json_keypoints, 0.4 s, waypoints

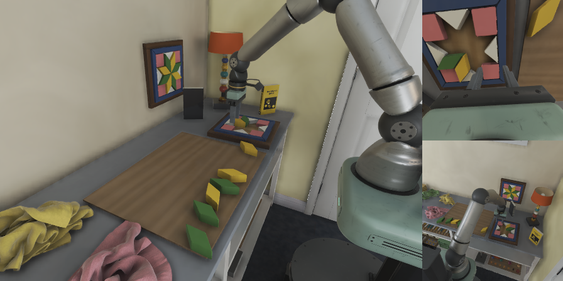R 553 -147 81, 0 0 -100, -5 100 0, 45. Base. Camera 246 720 446, 38 -80 -46, -90 -44 3
{"arm": {"points": [552.9, -147.3, 201.3, 555.0, -179.6, 81.3, 551.6, -114.8, 81.3]}, "base": [0.0, 0.0, 0.000]}

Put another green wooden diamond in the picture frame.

{"arm": {"points": [518.5, 2.8, 202.4, 520.1, -29.2, 82.3, 516.7, 35.6, 82.5]}, "base": [-0.2, 0.0, 0.000]}
